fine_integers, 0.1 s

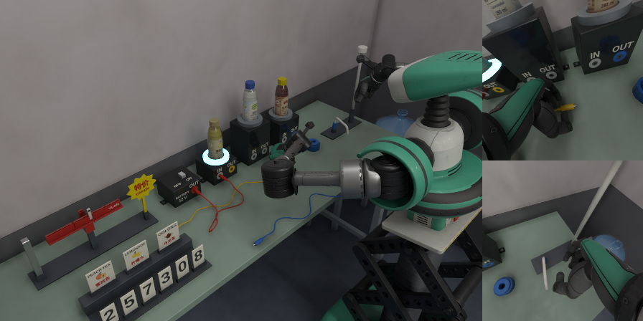R 501 -324 177, 17 42 -89, 61 -76 -24, 15, tips 18 26 106, 17 68 108, 7 43 74, -10 41 66, -22 39 60. L 564 34 14, 6 -31 -95, -98 -21 0, 14, tips 18 -26 106, 17 -68 108, 6 -43 74, -10 -40 66, -21 -39 60. Base. Camera -327 1088 1012, 60 -55 -58, -68 -73 -1
50061,-32414,17694,-26170,-8496,-4193,1471,1775,2602,10637,1740,6807,10779,656,4341,7439,-1006,4069,6559,-2163,3886,5955,56372,3447,1400,22692,-18246,3684,1427,1759,-2630,10585,1737,-6786,10764,642,-4328,7422,-957,-3985,6650,-2102,-3919,5976,0,0,0

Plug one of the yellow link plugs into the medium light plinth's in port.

50059,-32416,17699,-26172,-8497,-4193,1476,1769,2585,10637,1738,6811,10775,657,4342,7450,-1010,4072,6556,-2139,3884,5964,56481,3387,970,22692,-18243,3693,1494,1763,-2676,10640,1702,-6775,10742,643,-4330,7433,-961,-3978,6649,-2169,-3926,5927,-2,-4,-2
